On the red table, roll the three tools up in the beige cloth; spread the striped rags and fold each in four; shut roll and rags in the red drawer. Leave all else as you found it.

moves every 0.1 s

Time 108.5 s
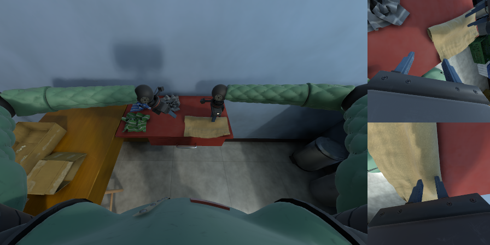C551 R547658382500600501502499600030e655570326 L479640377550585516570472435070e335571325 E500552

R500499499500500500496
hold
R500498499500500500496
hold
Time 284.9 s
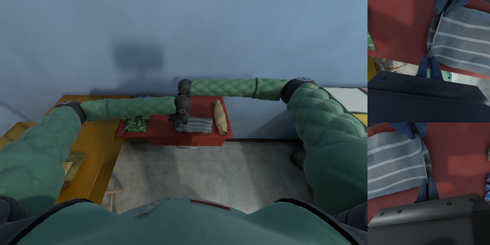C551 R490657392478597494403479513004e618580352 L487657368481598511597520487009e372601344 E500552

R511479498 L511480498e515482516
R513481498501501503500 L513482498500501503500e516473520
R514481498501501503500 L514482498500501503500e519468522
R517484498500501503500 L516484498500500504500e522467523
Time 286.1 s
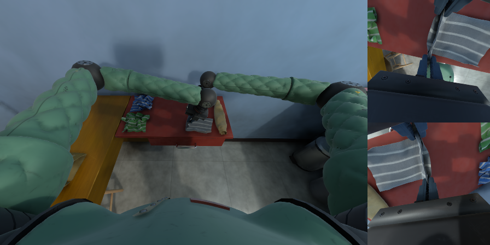C552 R512642390464593498408465515004e643575336 L508643366467593514593535485009e401569365 E500552

R520497497500501504500 L520497497501501503500e532486509
R520501497500500503500 L519501497500501504500e530497507
R520504497501500503500 L518504497500501504500e532493507
R519508497501501504500 L518506498501501503500e536486507
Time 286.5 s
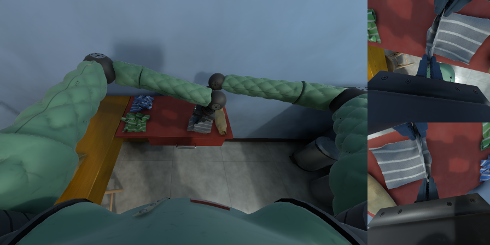C551 R521644389459591499410460515004e650575328 L516645365462591515590540484009e414563369 E500552

R518507497501501504500 L519506498501501503500e532488506
R519508497500501504500e513505485 L518508497501501503500
R517509497500501503500 L516509497501501503500
R516511498501501503500 L515510498501501503500
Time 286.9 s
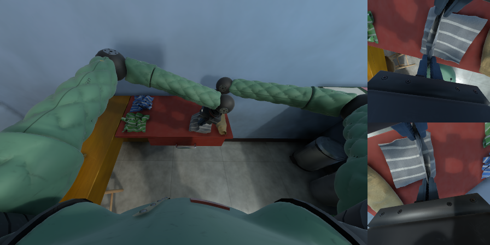C551 R528648388455589500412455517004e656577321 L523648364458589517588544484009e426560371 E500552

R515514497501500502500 L515513498
R515514498501500502500 L514514498500500502500
R514516498500501502500 L513515498501500502500
R513516498500501502500 L512515498501501502500
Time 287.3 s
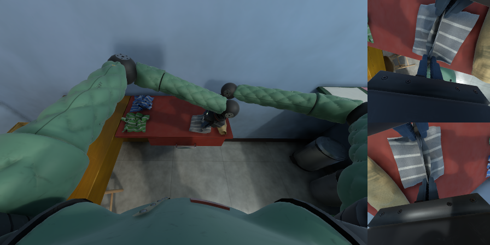C551 R534654388452588501414452517004e660579315 L529655364455588518586548484009e434565371 E500552

R512517497500500502500 L512516497501501502500
R511517498501500502500 L511517498
R510517498 L510517498500501501500
R507514498 L507513499
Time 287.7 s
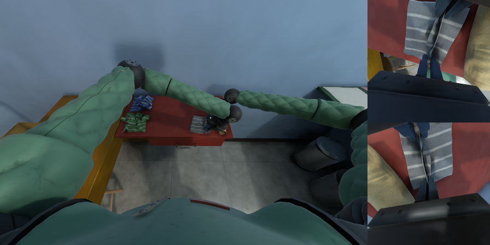C551 R539662387450586501415450516004e663583311 L533662363453586518585550483009e441570370 E500552

R504509499500501500500 L505509498
R502504499 L501504499
L500501499
R499499499
R499499499
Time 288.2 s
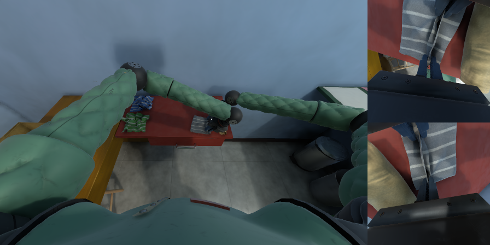C551 R540664387449586502415450517004e663584310 L535664363453587518585550483009e443572369 E500552

Re497500504
hold
L498498499
hold
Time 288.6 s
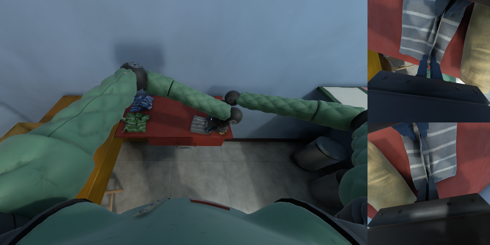C551 R540664387450586502415450517004e663583310 L534664363453587518585550483009e443572369 E500552

hold
hold
R501498499500500500513 L502499499500500501511
R503498498 L505499498e511501499
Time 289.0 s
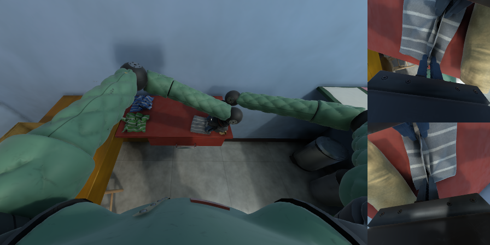C551 R541664387449586502415450517004e663583310 L535664363453586518585550483009e444572369 E500552

L505499498
L502498498
hold
hold
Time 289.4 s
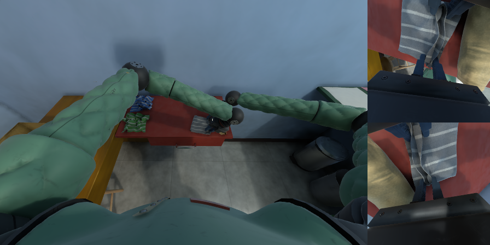C551 R541665387449586502415450517017e663583310 L536665363453586518585550483020e445572369 E500552

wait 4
R499499499
hold
R498499499
hold
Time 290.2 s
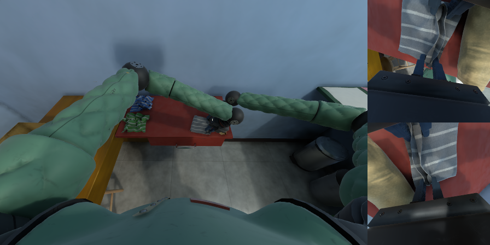C551 R541665387449586502415450517017e663583310 L536665363453586518585550483020e445572369 E500552

R498499499
hold
hold
R502496499 L502496498
R505493499 L505494497
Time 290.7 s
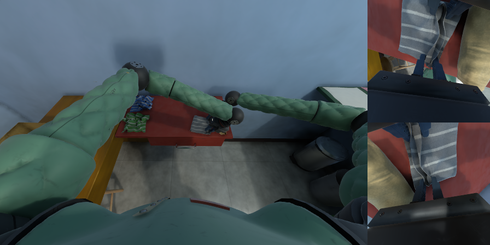C551 R541665387449586502415450517017e664583309 L536664363453586518585550483020e446572369 E500552

R508490499 L508490496
R510488499500500499500 L509487496500500499500e513486501
R511486499499500495500 L510486496500500494500e507476503
R511484499499500491500 L510485495499500490500e499483502
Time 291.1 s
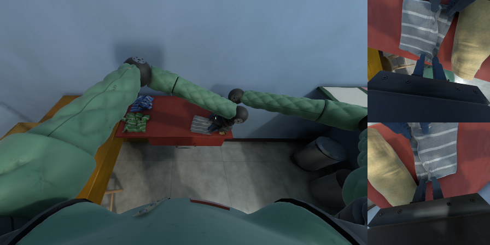C551 R545660387452587501414452518017e665580308 L540660362455587518586548483020e449565370 E500552

R508486498498499490500 L507488496498500490500e490497501
R504489499498500492500 L504490498498499492500e492503500
R502496499499500495500 L502495498
R501497499
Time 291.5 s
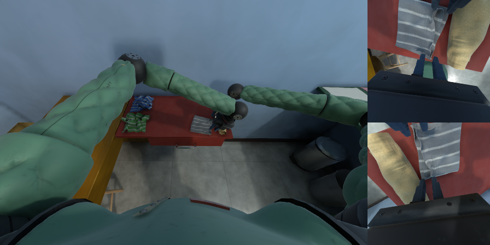C551 R548657386462592499409462518017e665577310 L543657361465592516591538482020e445564370 E500552

hold
hold
R495493499499500498500 L491494499499501498500
R490488500498501495504 L481489499497503496503
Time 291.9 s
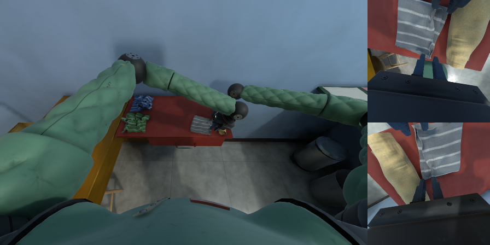C551 R548656386462593499409463518017e664576311 L542656360465593515591537481020e443564371 E500552

R483482500497502492500 L469483499494504494500
R480480499496502491506 L462481498493505493505
R477482499496504491500 L457484499493507494500e445492497
R475488498497507492500 L456489499494509495500
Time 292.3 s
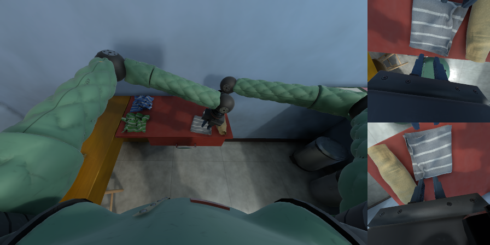C551 R541649386473596495406475523023e659573320 L528650360475596509592527472025e422560370 E500552

R474492497498509494500e478497525 L455492499496511496500
R474494497499510495503 L454493500497512497500
R473494497499511496500 L453494500497513498500
R473495496499511496500 L454495500497513498503e451493486
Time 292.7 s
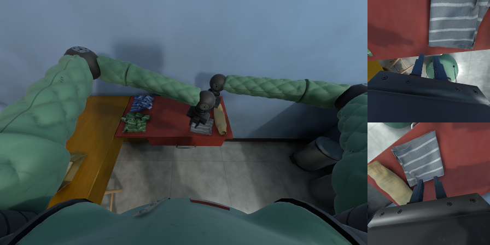C551 R530647386480598496409483537026e651572329 L509647361481598508587520455025e400557366 E500552

R472495495499511496500 L452496500497513498500e449493483
R471495495499511496503 L452496500497513498503e450492481
R471496495499511497500 L453496500497513498500
R471496494499511497500 L454496500497513498500
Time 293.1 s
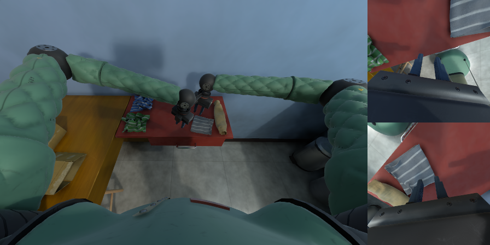C551 R519645384485599497415489552029e642572337 L490646362486599507577515438029e378553359 E500552

R470497493499511496500 L454497500497513498500
R467497493499511496500 L453498500498513497500e452494471
R466497493499511496500 L453498500498513497500
R466497493499511496504e464502522 L454497500497513498503
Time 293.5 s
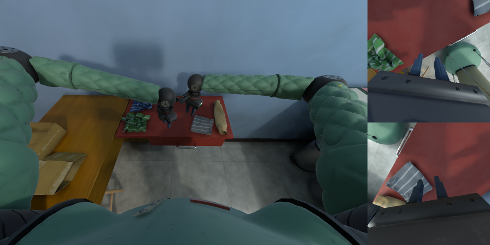C551 R506645382490599497424494565029e631574345 L471645362491599506564510424029e358550347 E500552

R465498493499512497500e463503521 L453498500497513498500
R463499493499514497500e464506519 L454499501498513498500
R461501491500515498500e461509518 L454500501498513499500
R459501490500516498500e459510517 L455501501499513499500
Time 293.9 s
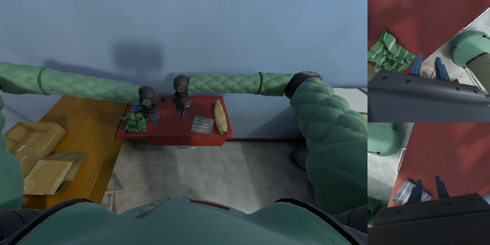C551 R491645380494600498438498579033e617575354 L452645363495600503549506413032e340548331 E500552

R458502490500517499500e457510516 L455502500499513499500
R457503490500517499500 L456503500499513499500
R457504489501516499500 L458503501499512500500
R455505488500516498503 L458504501499512500503
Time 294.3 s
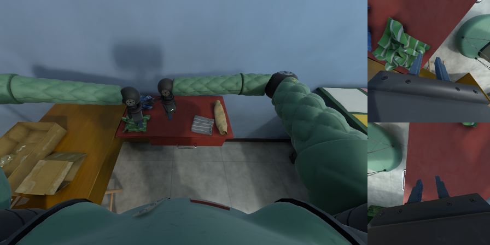C551 R473646376496600499459499591033e600578360 L434647364497600503532503405032e327548315 E500552

R456505488500516498500 L460505501499512499500e482502471
R456505487500515499500 L462506501499512499500e482499472
R457506487501514499500 L464506501499512499500
R457507488501514499500 L465506500499511500500
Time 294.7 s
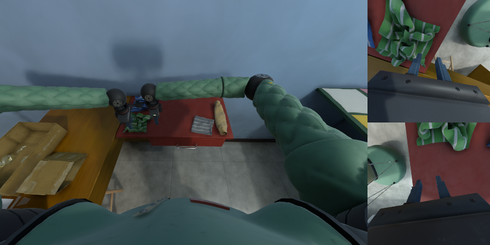C551 R454650372498600500480500598036e581584364 L417651365499600501515501401035e319549302 E500552

R457507487500514499500 L466507500499511500500
R458506487500514499500 L466506501500510499500
R466505490501511499500 L474505500500508499500
R476503492501507500500e471506500 L482503500500506500500
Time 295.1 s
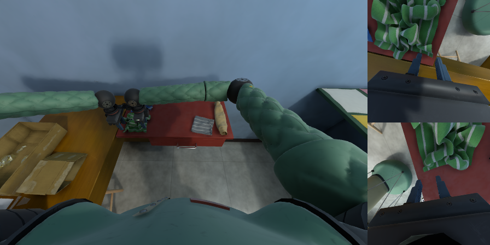C551 R437654367500600500499500600036e564589364 L404654366501600500501500400035e314551291 E500552

R488501496e483504500 L492501500e500500500
R497499499500501501500e492502500
hold
R502499499500500500500
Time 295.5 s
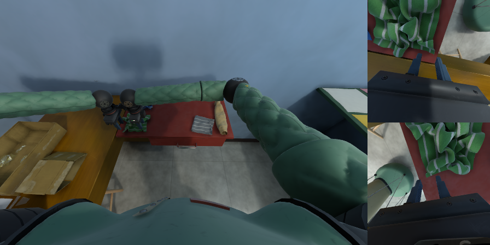C551 R434653367500600500502500600036e560588365 L402654366500600500498500400035e313549290 E500552

hold
hold
R501498499
R502498499 L502498499
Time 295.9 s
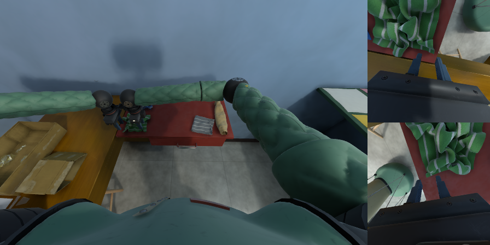C551 R434654367500600500502500600036e560588365 L401654366500600500498500400035e313549290 E500552

hold
hold
R501498499
hold
R502500499 L502500499
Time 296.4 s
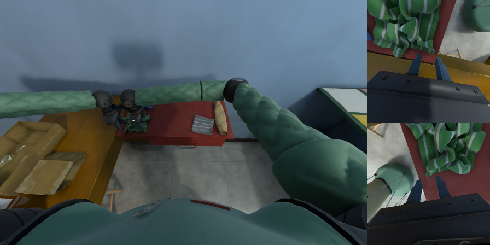C551 R434653367500600500502500600036e560588365 L402654366500600500498500400035e313549290 E500552

R503503499 L504503498
R505508499501500500504 L505507497
R506512500502500500500 L507511497501501500500
R505515500 L506514497
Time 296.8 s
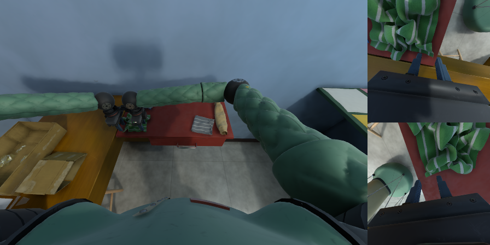C551 R436657367500600501502499600040e562589364 L403657366500600501498501400035e314551292 E500552

R503516500 L504515498501500500500
R502516499 L501516499501500500500
R501516499 L501516499
R501514499 L501514499
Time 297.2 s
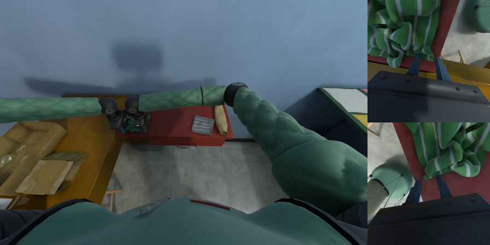C551 R436664367500600502502498600040e562593363 L404664365500600502497502400035e315553294 E500552

R501511499 L501511499
R501506499 L501506499e504502508
L501501499e503498507
R501499499 Le503499506
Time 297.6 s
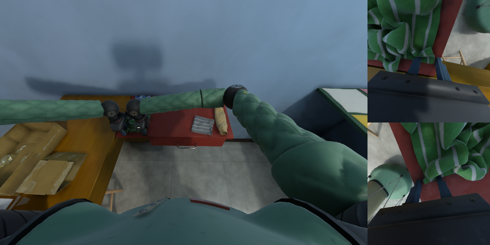C551 R436668367500600502502498600040e562595362 L404668365500600502497502400035e316554296 E500552

hold
hold
hold
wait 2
R501500499 L501500499
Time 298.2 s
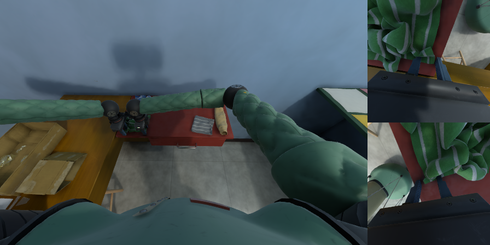C551 R436668367500600502502498600040e562595362 L404668365500600502497502400035e316554296 E500552

R501501499 L501501499
R501502499 L501502499
R501502500501500500492 L501502499500500500494
R501502501 L501501500
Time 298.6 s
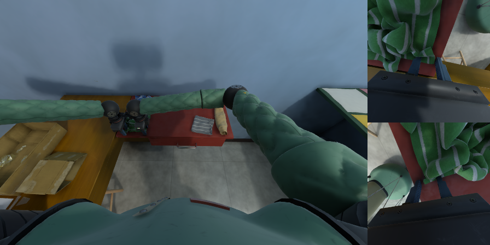C551 R436669367500600503502497600037e561596363 L404669366500600502497502400035e316554296 E500552

R501502503500500500490 L501501502499500500490
R501501503499500500500 L501501503
R501501503498500500494 L500501503498500500493
R501501503496500500500 L500501502496500500500
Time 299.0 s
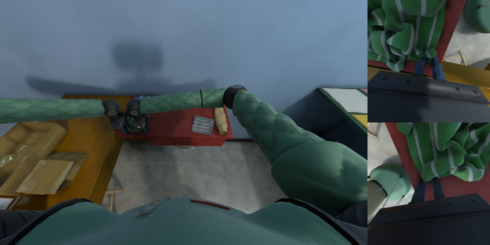C551 R436669369500600502502498600020e561596363 L404668367500600501497501400018e316554298 E500552

R501501503494500500495 L500501502494500500497
R501501503492500500500 L501500502492500500500
R501501502491500500500 L501500502491500501500
R501501501490500500500 L501500501490500501500
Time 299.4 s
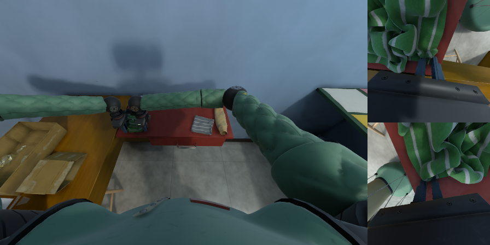C551 R436668370500600492502508600015e561597362 L404668368500600491497491400014e319554302 E500552

R501501501490500500500 L501501500491500500500
R501502502 L500501502494500500500
R501503503498501500493 L500502503497500500493
R501503503500500500493 L500502502499500500493
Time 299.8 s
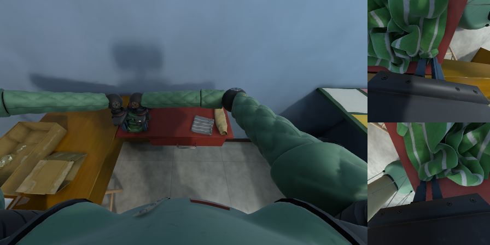C551 R436668371499599483502517599015e561599362 L404668369500599483497483402007e320553305 E500552

R502502501500500500493 L501501500
L501501499500500500495
R501501499500500500495
L501500499
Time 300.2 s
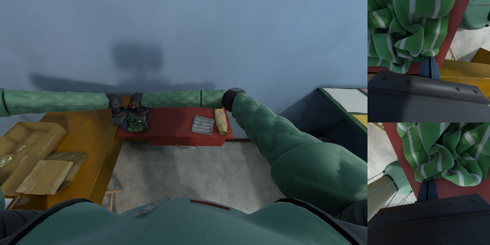C551 R436668371499599483502517599002e561599361 L404668369500599483497483402002e321553305 E500552

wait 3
L500501499
hold
hold
R501499498503500499500 L500499499503500500500
R501496497507500499500 L500496499507500500500
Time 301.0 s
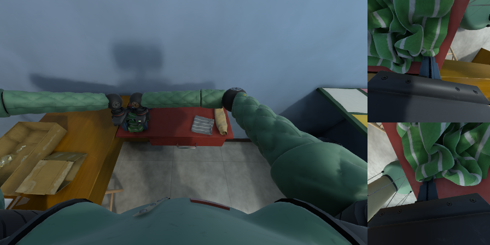C551 R436668371500599486502514599002e561598361 L404668369500599485497485401002e320553304 E500552

R501491495512500500500 L501491500512500500500
R502485495516500500500 L501485500516500500500
R502480496517500500500 L501480501518500500500
R502478498516500500500 L501478502517500500500
